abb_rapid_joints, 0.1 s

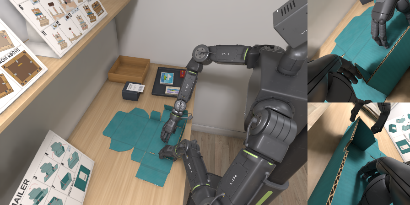R joints 78 16 -140 86 -31 -4 112, 425 -14 814, 1 2 -100, 24 97 2, 74, tips 12 -4 104, 18 83 105, 3 82 105, -11 83 102, -23 82 89. L joints 15 47 -62 118 3 -60 59, 380 138 853, 0 0 -100, -97 23 0, 40, tips 13 -12 104, 17 -66 106, 3 -64 105, -10 -68 102, -23 -69 92. Torso joints 849. Base. Camera 252 688 1763, 27 -68 -69, -93 -38 1
T_ROB_R: MoveAbsJ [78.2,16.0,-140.3,85.6,-31.5,-3.9,112.4], vmax, fine, tool0;
T_ROB_R: g_MoveTo 74.2;
T_ROB_R: Set_thumb [12.5,-4.2,104.4];
T_ROB_R: Set_index [17.7,82.9,105.1];
T_ROB_R: Set_middle [3.4,82.4,105.3];
T_ROB_R: Set_ring [-10.6,82.8,102.0];
T_ROB_R: Set_little [-23.3,81.8,89.0];
T_ROB_L: MoveAbsJ [15.2,47.2,-62.3,118.1,3.3,-60.0,59.2], vmax, fine, tool0;
T_ROB_L: g_MoveTo 40.2;
T_ROB_L: Set_thumb [12.6,-12.1,104.4];
T_ROB_L: Set_index [17.2,-66.0,105.5];
T_ROB_L: Set_middle [3.3,-63.8,105.0];
T_ROB_L: Set_ring [-10.3,-67.8,102.1];
T_ROB_L: Set_little [-23.0,-69.4,91.9];
Set_torso [849.1];
Set_base [0.0,0.0,0.0];

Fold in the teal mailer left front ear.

T_ROB_R: MoveAbsJ [77.3,14.8,-140.8,83.6,-31.0,-2.9,112.8], vmax, fine, tool0;
T_ROB_R: g_MoveTo 74.5;
T_ROB_R: Set_thumb [12.7,-2.2,105.0];
T_ROB_R: Set_index [17.7,82.1,104.6];
T_ROB_R: Set_middle [2.4,87.2,106.5];
T_ROB_R: Set_ring [-10.6,82.9,102.0];
T_ROB_R: Set_little [-23.1,83.5,87.9];
T_ROB_L: MoveAbsJ [14.5,39.8,-62.6,117.6,-1.2,-67.8,61.8], vmax, fine, tool0;
T_ROB_L: g_MoveTo 32.8;
T_ROB_L: Set_thumb [12.6,-16.0,104.4];
T_ROB_L: Set_index [17.2,-61.0,105.5];
T_ROB_L: Set_middle [3.3,-58.8,105.0];
T_ROB_L: Set_ring [-10.3,-62.8,102.1];
T_ROB_L: Set_little [-22.9,-65.8,91.8];
Set_torso [848.2];
